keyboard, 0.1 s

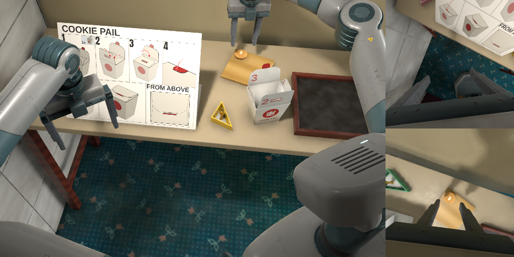R 172 888 980, 0 100 -1, 100 0 6, 62. L -264 771 521, 0 100 0, 89 0 46, 128. Base. Camera 973, 0 82 57, 100 0 0

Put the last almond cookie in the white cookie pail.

R> w1
